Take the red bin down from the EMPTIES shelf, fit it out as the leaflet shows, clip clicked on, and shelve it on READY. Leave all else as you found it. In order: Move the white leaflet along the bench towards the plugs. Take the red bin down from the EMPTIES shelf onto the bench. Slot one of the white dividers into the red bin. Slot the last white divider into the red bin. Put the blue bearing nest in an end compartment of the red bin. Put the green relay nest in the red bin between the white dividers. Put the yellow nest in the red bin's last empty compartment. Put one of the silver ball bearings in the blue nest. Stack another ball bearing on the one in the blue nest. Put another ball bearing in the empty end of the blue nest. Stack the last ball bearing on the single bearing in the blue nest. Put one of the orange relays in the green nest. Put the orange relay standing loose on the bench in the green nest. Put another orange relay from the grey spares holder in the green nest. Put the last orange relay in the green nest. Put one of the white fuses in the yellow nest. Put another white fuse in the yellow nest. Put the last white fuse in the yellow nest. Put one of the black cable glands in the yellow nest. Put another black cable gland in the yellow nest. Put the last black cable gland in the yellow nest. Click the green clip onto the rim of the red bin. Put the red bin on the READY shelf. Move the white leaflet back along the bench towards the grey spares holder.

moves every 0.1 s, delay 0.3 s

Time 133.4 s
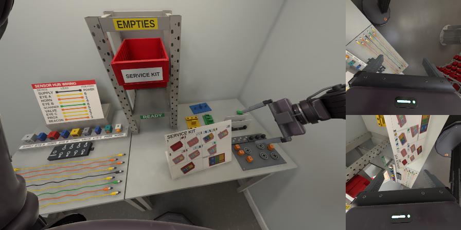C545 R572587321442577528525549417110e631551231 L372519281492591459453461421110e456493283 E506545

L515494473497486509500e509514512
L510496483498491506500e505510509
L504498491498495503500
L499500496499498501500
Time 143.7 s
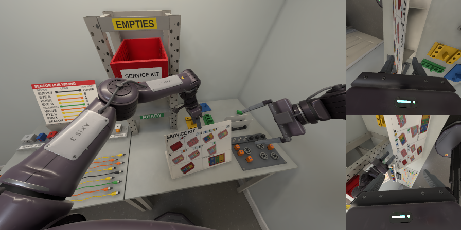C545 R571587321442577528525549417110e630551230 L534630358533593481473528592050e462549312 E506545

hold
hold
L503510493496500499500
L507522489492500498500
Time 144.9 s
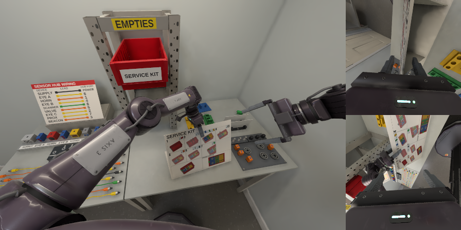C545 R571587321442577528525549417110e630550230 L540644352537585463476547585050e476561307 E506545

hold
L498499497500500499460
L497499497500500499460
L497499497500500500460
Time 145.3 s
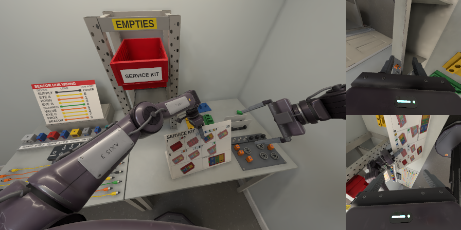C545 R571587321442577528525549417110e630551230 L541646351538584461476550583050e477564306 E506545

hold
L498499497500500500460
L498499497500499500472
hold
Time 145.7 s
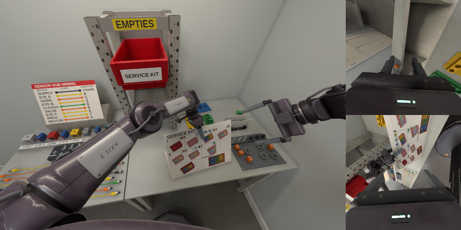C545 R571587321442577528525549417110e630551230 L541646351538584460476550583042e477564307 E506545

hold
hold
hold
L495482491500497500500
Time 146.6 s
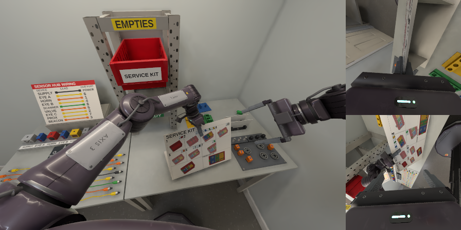C545 R571587321442576528525549417110e629550230 L539640348540584464471549582003e467557311 E506545

L460479485499484499500e435510493
L457481487499484499500e438506486
L455483488499484499500e444503484
L454485490499484500500
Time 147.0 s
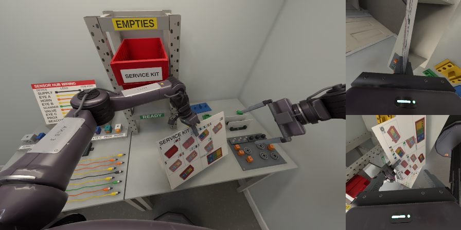C545 R571587321442577528525549417110e630551230 L529628340546584473455549575003e436559315 E506545

L453487492499484500500
L453489493499484499500
L452489494499484499500
L452490495499485500500
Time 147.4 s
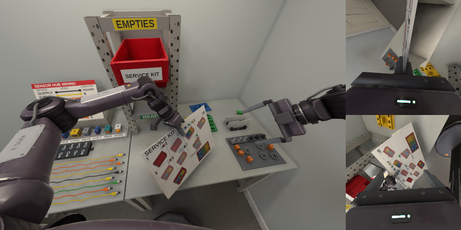C545 R571587321442576528525549417110e630551230 L509621336552584486438549561003e409561307 E506545

L452491495500485500500
L452492496500484499500
L451493496499483500500
L451494496499483500500
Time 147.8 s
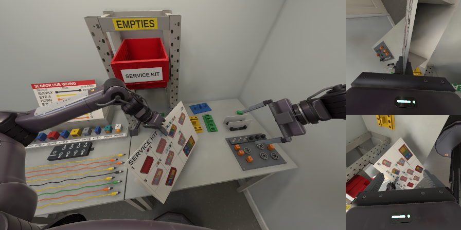C545 R572587321442576528525549417110e631551230 L489617334555584499425550543003e390561292 E506545

L451496497500483500500
L451499498500483500500
L451502498500482500500
L452508499500480500500
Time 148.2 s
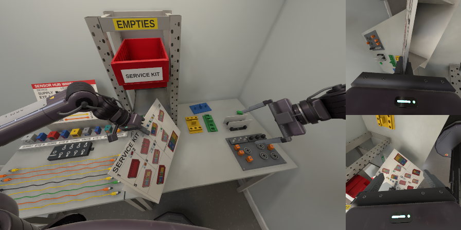C545 R572587321442577528525549417110e631551231 L467614333553584513416550521003e376558272 E506545

L461516499500482500500
L478524498499489500500
L492528498499495500500
L498526500
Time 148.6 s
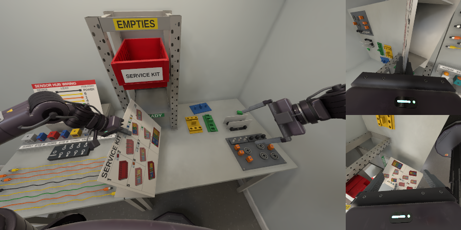C545 R572587321442577528525549417110e631551231 L446616333547584528413550497003e370554252 E506545

L499523499
L500519498
L500516498
L500516497
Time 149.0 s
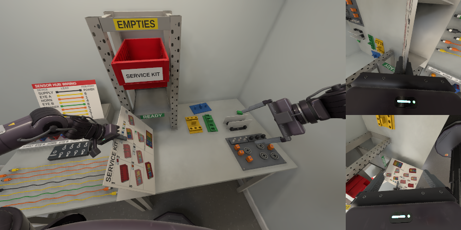C545 R572587322442577528525549417110e631550231 L439628333544584533414550487003e369553248 E506545

L500516498
L500516499
L500515499
L500513499
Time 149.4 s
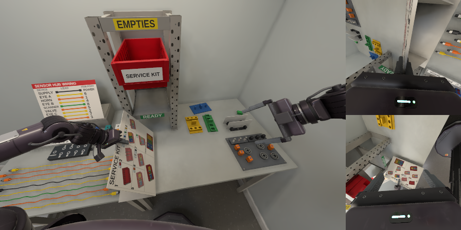C545 R572587321442577528525549417110e631551231 L439637333543584533414550487003e370554250 E506545

L500511498
L500507498
L500502498
L500500498
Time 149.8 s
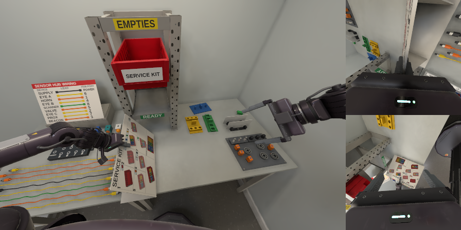C545 R572587321442577528525549417110e631551231 L439644333544584533414550487003e370556252 E506545

hold
hold
L500500499500500500540
L500500499500500500540
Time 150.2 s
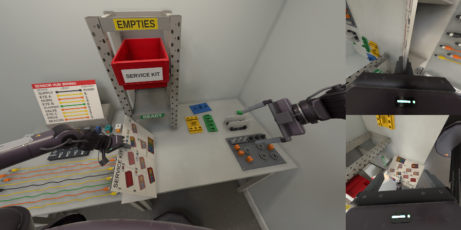C545 R572587321442577528525549417110e631551231 L439646333544584533414550487003e370556253 E506545

L500500499500500500540
L500500499500500500540
L500500499500500500536
hold
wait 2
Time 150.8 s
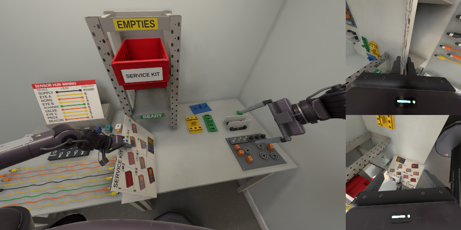C545 R572587322442577528525549417110e631551231 L439646333544584533414550487022e370557253 E506545

L499498498
L493487494
L486472488
L482462485501502501500
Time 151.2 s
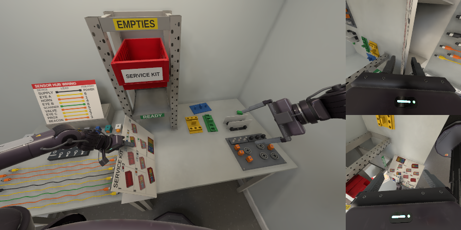C545 R572587321442577528525549417110e631551231 L439646333544584533414550487044e370557253 E506545

L483460486503506502500e499489472
L491463493507516506500
L501467502512527509500
L508470507514532511500
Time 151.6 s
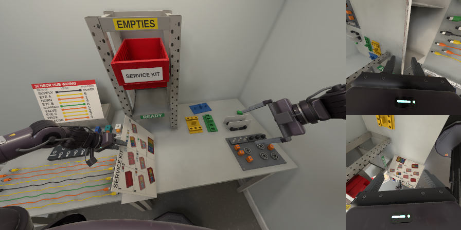C545 R572587321442577528525549417110e631551231 L433634328544584533414549490044e369551244 E506545

L512469509515532511511
L515467509515533511500
L516467507515533511500
L516466507515533510500
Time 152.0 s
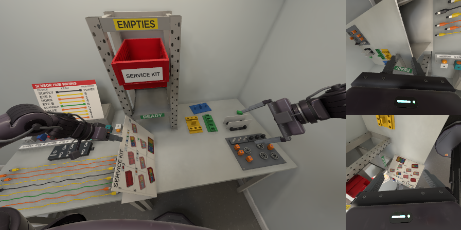C545 R572587322442577528525549417110e631550232 L434619329545584531412535533044e369550241 E506545

L516466507515533510500
L517467509515532510500
L518467509515532509500
L517468509516533509500
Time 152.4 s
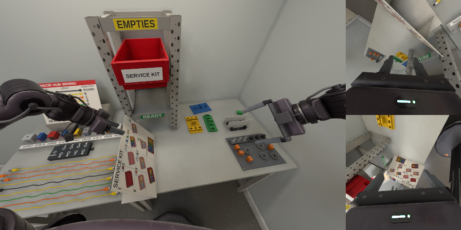C545 R572587321442577528525549417110e631551231 L441604333546585527438508578055e369552250 E506545

L517468509516533509500e511496533
L517467509516533509500e512487531
L517467509516533508500e514478527
L517468509516533508500e514473523
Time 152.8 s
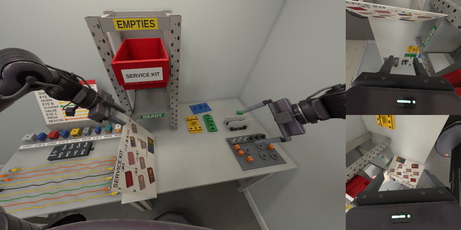C545 R572587321442577528525549417110e631551231 L449590337547585524484481597055e373554264 E506545

L516468510516533508500e515470520
L515469510516533507500e516468516
L515469511516533507500e517464512
L515470511516533507500e518462508
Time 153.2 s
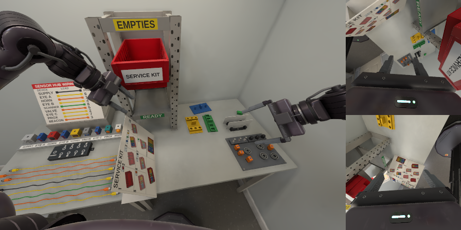C545 R572587321442577528525549417110e631550231 L456576342547586521536460584055e378546275 E506545

L514470511517533506500e520460504
L513471511517533506500e521459500
L511472511517533506500e524458497
L510474512516533505500e526464499
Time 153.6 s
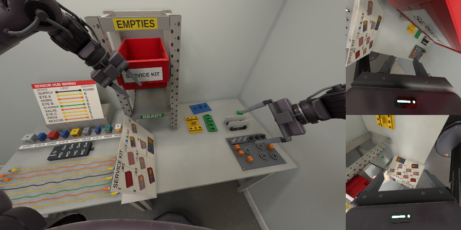C545 R572587321442577528525549417110e631550231 L463562348548586517575450543055e385530280 E506545

L509475513516533505500
L507477514517533505500
L506479515517533504500
L503481515517533504500
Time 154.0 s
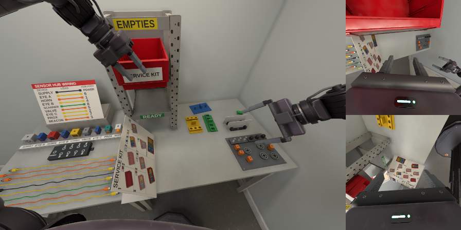C545 R572587321442577528525549417110e631551231 L468550354548586514588453488055e395512279 E506545

L501483515517534504500
L497487517517534504500
L492492519517533504500
L486499519515530503500e523498511
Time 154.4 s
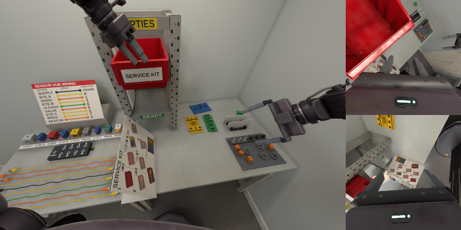C545 R572587321442577528525549417110e631551231 L470541361549586512570469436055e407503281 E506545

L481505518513525502500e516503512
L482507514510518501500
L486505509506512501500
L491503504503507500500
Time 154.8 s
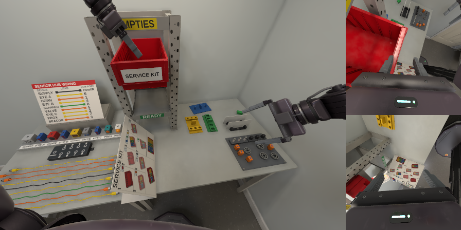C545 R571587321442576528525549417110e630551231 L466539370549587508532491406055e418498284 E506545

L497501500502503500500
L499500499
L499500498
hold
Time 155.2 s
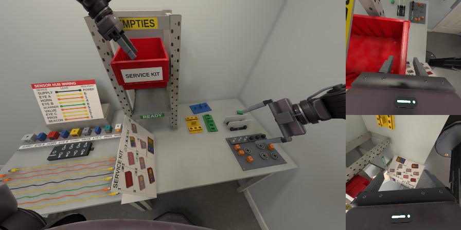C545 R572587321442577528525549417110e631551230 L462541374550586507516499401055e421499286 E506545

hold
hold
hold
hold
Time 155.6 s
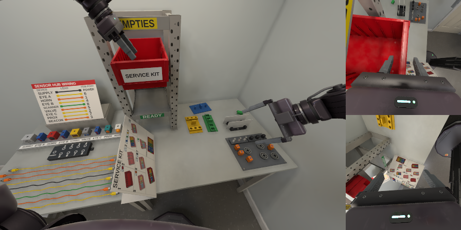C545 R572587321442576528525549417110e631551231 L462541374549587508516500401055e421499286 E506545

L500500499
hold
hold
hold
L504508499500500500491
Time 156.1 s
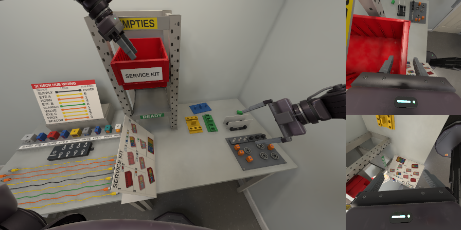C545 R572587321442577528525549417110e631551230 L462541374549587508516500401055e421499286 E506545

L510518499
L513522500
L512521501
L512521500
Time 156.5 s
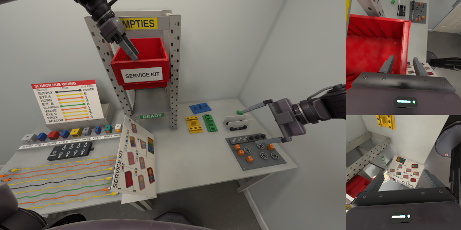C545 R572587321442577528525549417110e631551231 L464544374549587508516500401055e421500287 E506545

L512520499
L511518499
L509515500501500499460
L506511499501500499460
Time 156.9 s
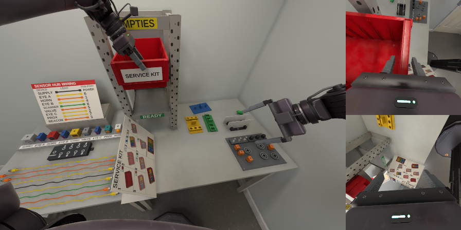C545 R572587321442577528525549417110e631551230 L470554375549587508516500401046e417504289 E506545

L502506499500500500468
L500504498
hold
hold
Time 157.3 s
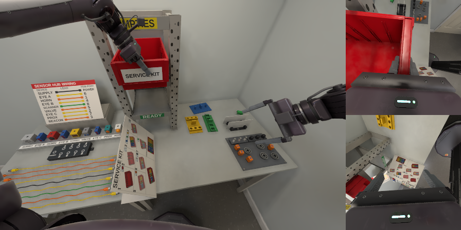C545 R572587321442577528525549417110e631551230 L474559376550586508516500401022e415507291 E506545

L500501499501500500500
L500498500503500501500
L500496500504500501500
L500494497505500500500e494502500
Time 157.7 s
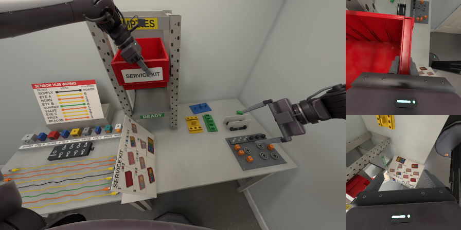C545 R572587321442577528525549417110e631551231 L474559376550586509516501401022e415507292 E506545

L502492482505501500500e483504494
L503493465504501500500
L503492454
L504493449
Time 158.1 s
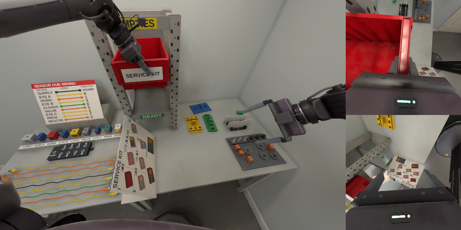C545 R572587321442577528525549416110e630551230 L474559374549586512516505401022e413507290 E506545

L506495449504501501500
L507497451
L507498453
L507498452
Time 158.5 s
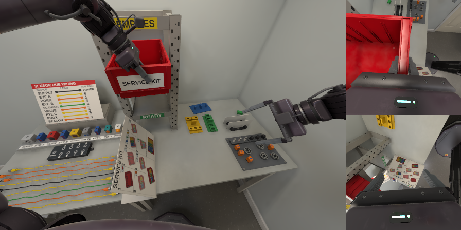C545 R572587321442577528525549417110e631551230 L477557355549586513516506401023e401509282 E506545

L507497451
L506497450e486506483
L506497449e487506484
L507497449e488510490
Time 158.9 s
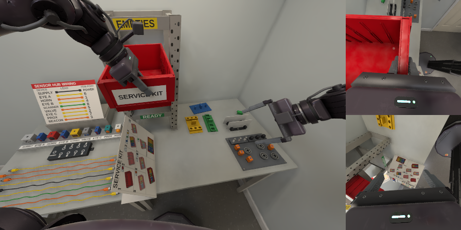C545 R572587321442577527525549417110e631551230 L480558333549586513516506402023e390513274 E506545

L507497450e490510493
L507499452e493509496
L510504457503502500500
L513510464503503500500
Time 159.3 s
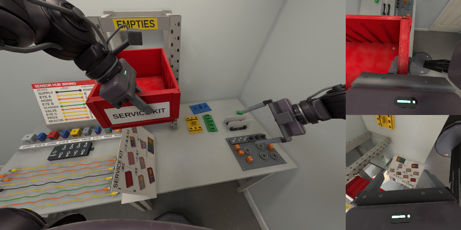C545 R572587321442577528525549417110e631551231 L484557312549586514516506402023e384518268 E506545

L515515477503503501500
L515518490503503501500
L515520496503503501500
L513518498504503501500e513507530
